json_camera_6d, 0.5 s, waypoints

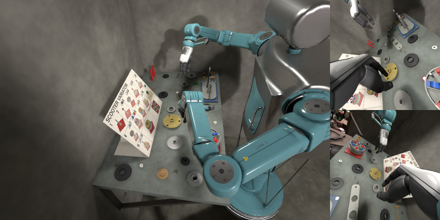R 124 -219 986, 12 72 68, -56 62 -55, 10, tips 15 29 125, 15 65 126, 6 43 74. L 92 39 833, -1 75 66, 20 65 -73, 9, tips 15 -30 125, 16 -64 126, 7 -44 74. Base. Camera 757, -12 -72 -69
{"right": {"position": [0.124, -0.219, 0.986], "rotation": [0.818, 0.321, -0.478, -0.564, 0.616, -0.550], "gripper": 0.010, "thumb": [0.015, 0.029, 0.125], "index": [0.015, 0.065, 0.126], "middle": [0.006, 0.043, 0.074]}, "left": {"position": [0.092, 0.039, 0.833], "rotation": [0.981, -0.125, 0.152, 0.196, 0.652, -0.733], "gripper": 0.009, "thumb": [0.015, -0.030, 0.125], "index": [0.016, -0.064, 0.126], "middle": [0.007, -0.044, 0.074]}, "base": [0.000, 0.000, 0.000]}

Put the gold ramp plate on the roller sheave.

{"right": {"position": [0.124, -0.219, 0.985], "rotation": [0.818, 0.321, -0.478, -0.564, 0.616, -0.550], "gripper": 0.010, "thumb": [0.015, 0.030, 0.125], "index": [0.015, 0.064, 0.126], "middle": [0.006, 0.043, 0.074]}, "left": {"position": [0.092, 0.039, 0.833], "rotation": [0.981, -0.124, 0.152, 0.196, 0.652, -0.733], "gripper": 0.069, "thumb": [0.015, 0.011, 0.123], "index": [0.015, -0.106, 0.124], "middle": [0.007, -0.044, 0.074]}, "base": [0.000, 0.000, 0.000]}
